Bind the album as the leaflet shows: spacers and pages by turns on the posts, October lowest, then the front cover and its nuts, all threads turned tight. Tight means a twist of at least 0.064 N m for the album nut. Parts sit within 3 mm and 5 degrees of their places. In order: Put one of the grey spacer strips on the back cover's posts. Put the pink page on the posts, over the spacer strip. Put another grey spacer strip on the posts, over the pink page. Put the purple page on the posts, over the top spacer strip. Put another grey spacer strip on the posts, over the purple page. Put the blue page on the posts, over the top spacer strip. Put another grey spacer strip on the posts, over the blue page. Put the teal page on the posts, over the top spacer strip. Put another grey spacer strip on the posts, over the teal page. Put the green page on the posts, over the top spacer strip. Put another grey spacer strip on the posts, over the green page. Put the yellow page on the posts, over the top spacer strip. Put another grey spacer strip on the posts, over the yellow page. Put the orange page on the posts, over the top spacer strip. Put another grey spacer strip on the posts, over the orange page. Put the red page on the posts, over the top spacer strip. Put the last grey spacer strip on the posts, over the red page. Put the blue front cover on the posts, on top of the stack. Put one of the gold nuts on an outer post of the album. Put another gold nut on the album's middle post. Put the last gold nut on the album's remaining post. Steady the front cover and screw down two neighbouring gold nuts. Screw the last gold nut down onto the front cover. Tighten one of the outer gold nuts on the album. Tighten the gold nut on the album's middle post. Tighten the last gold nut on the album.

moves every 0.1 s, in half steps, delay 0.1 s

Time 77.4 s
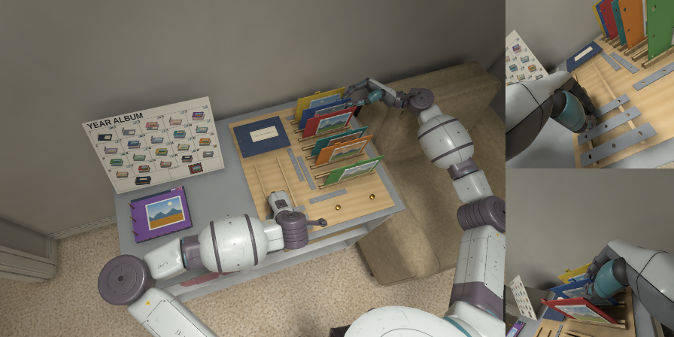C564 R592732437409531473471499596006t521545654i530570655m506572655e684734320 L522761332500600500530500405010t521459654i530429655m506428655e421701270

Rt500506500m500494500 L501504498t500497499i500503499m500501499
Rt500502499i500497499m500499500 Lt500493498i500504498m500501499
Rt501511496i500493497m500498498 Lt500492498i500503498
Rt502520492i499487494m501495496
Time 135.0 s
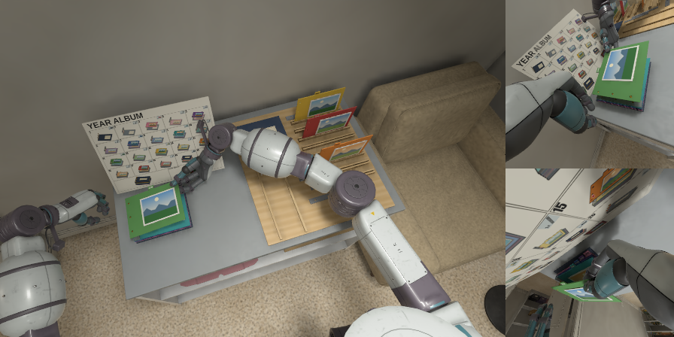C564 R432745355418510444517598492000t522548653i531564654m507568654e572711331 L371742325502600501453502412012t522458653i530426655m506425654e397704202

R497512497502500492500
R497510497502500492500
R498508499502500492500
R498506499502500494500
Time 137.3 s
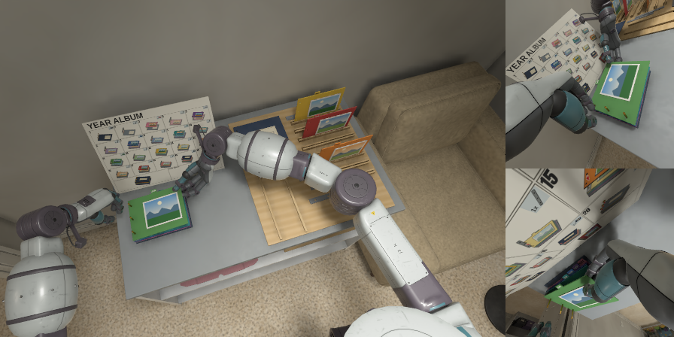C564 R435753354421529446530595506014t521541653i530574654m506577654e572707331 L385743327502600501459501409012t522458653i530426655m506425654e397705198

R572492516510498501500 L613508513502486501500
R581476536515496506500 L613508513500488500500
R586468549520496510500e597474526 L613510513501488498500e500494500
R588468556522496510500e596474521 L612510515501488498500
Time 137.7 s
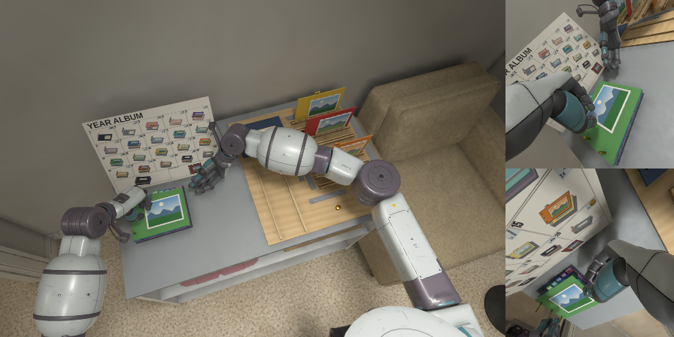C564 R450750359421532448528595517013t521541653i530574654m506575654e589705337 L409745330500600501468501405012t522458653i530426655m506425654e397706195

R588466556524494511500e598478515 L612508515501486498500
R588466556524494511500e597484511 L613510513501486498500
R588468556522494510500e594488506 L613510513502488499500
R588466556522496510500e591490503 L610510515500488500500
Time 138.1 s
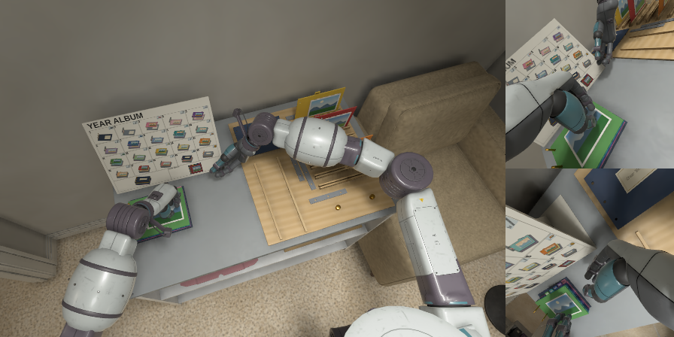C564 R469743371420535451519592534013t521541653i530574654m506575654e610700341 L433747333501600501478501403012t522458653i530426655m506425654e397704198

R588466556522496510500e587492500 L610510515500488500500
R590468557522494510500e591496495 L613510513501488498500
R590468557521494512500e585498493 L613510513501488498500
R588466556523496513500 L612508515500486500500
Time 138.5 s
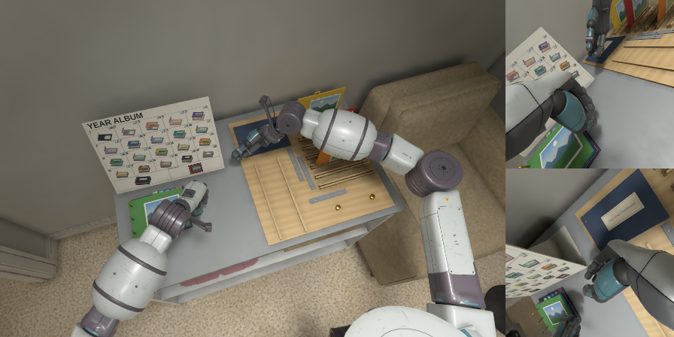C564 R488736383419536454510586549013t521541653i530574654m506575654e629698341 L457749336501600501487501401012t522458653i530426655m506425654e398703208

R588466554524496511500 L614508516500486500500
R588470554522496510500 L615510514500488500500
R588466556522496510500e571508485 L612510515500488500500e523490596
R588468556522496510500e569506484 L612510515500486500500e532486601
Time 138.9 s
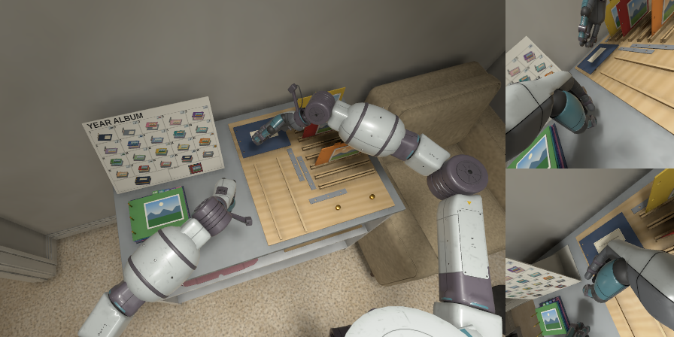C564 R507729395418537457502577564013t521541653i530574654m506575654e646700338 L481751339501600501497501400012t522458653i530426655m506425654e400701225

R590466557523496513500e566510481 L613510513500486500500e534486607
R590468557523496513500e561514482 L613508513500488500500e545490611
R590466557521496512500e555516481 L615508514500488500500e552490615
R588470554522496510500e549520483 L613510513500488500500e565490616
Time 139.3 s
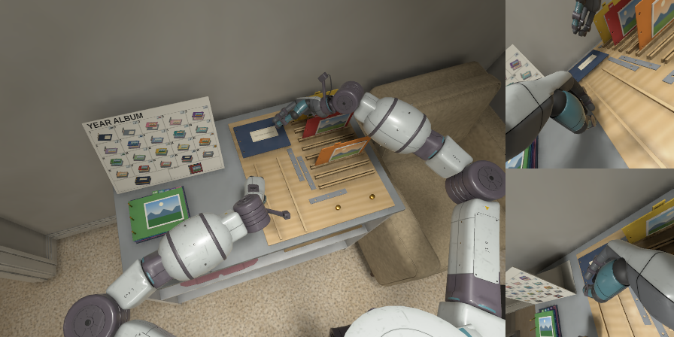C564 R526722407416537461493565576013t521541653i530574654m506575654e660701335 L505753342501600500507500400012t522458653i530426655m506425654e408699248

R588468556522496510500e545520482 L612510515500488500500e571490614
R588468554522496510500e537520486 L613510513501486498500e581492610
R588468554523496513500e535520485 L613510513500486500500e588494608
R588468556523496513500e531520486 L613510513500488500500e596496602
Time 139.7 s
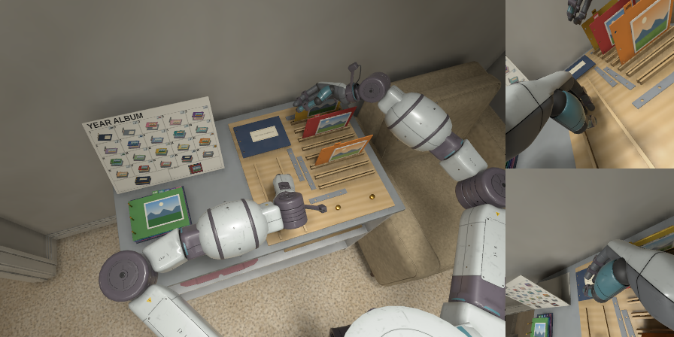C564 R544715419415537464486551585013t521541653i530574654m506575654e669705331 L528755345501600500517500401012t522458653i530426655m506425654e423697272

R590470557521496512500e524520490 L613510513500488500500e600498595
R590470557522496510500e517520492 L609510512500488500500e602496585
R588468556524498511500e512518495 L597508511500490500500e594498573
R587468554523496513500e505516497 L579506508500492500500e578500554
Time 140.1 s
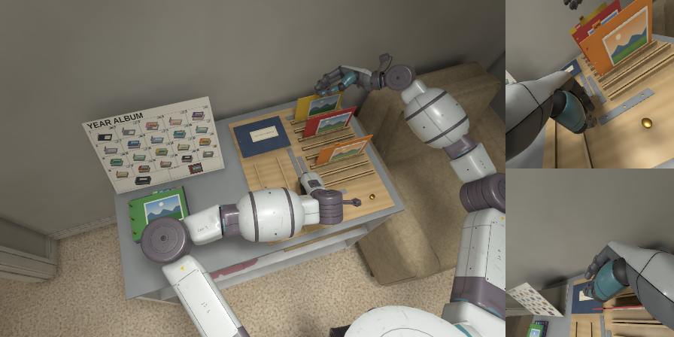C564 R563708431413536467479534592013t521541653i530574654m506575654e674709329 L552757348501600500526500403012t522458653i530426655m506425654e444696293

R587470554521496512500 L555504505500494500500
R586472556521496512500 L536502506500496500500
R588486556522496510500 L520502504
R590496557524496511500
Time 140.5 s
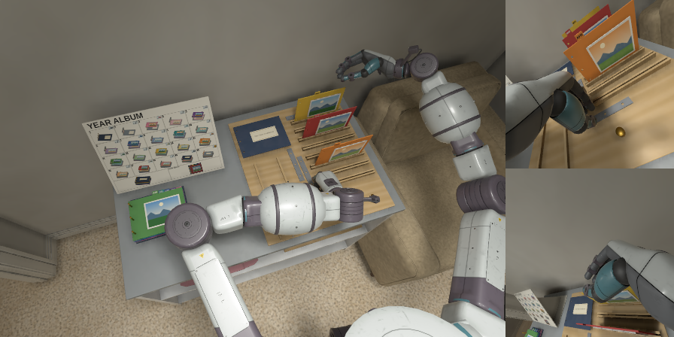C564 R582701443411533470474516595013t521541653i530574654m506575654e673712329 L563758350500600500530500405012t522458653i530426655m506425654e457696302

R581524552522496510500e465512515
R563558541516498509500e470522512
R540582526510498507500e477534506
R518596511
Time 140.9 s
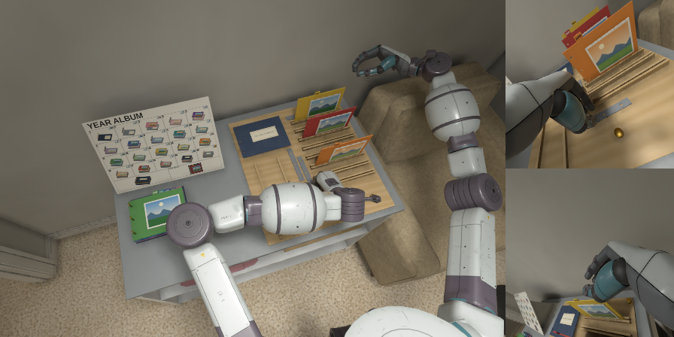C564 R598708453409531472471500596013t521541653i530574654m506575654e666715332 L563758350500600500530500405012t522458653i530426655m506425654e458696303

R503592503500500500500
R498574499 L501500498
R499550498
R499532498
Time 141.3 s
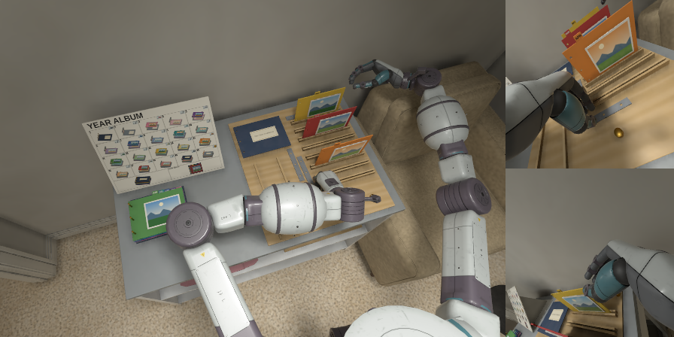C564 R599726454409531472470499595013t521541653i530574654m506575654e665725332 L563758350500600500530500404012t522458653i530426655m506425654e458696303

R500520500 L500500500500498500500
R500508500
hold
hold
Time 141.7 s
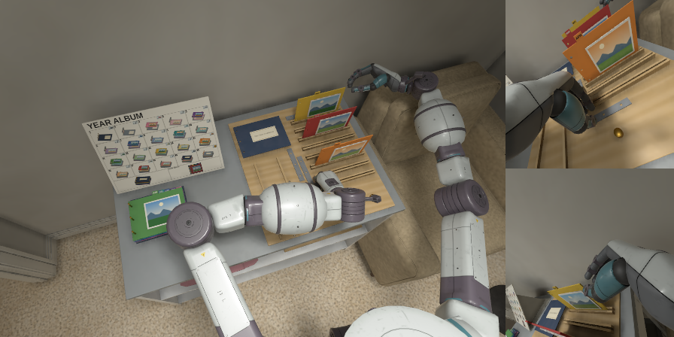C564 R599729454409531472470499595013t521541653i530574654m506575654e664727332 L563758350500600500530500405012t522458653i530426655m506425654e458696303

hold
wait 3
R485502494 L500514500
R468506489 L501526498
R460512487 L501528498
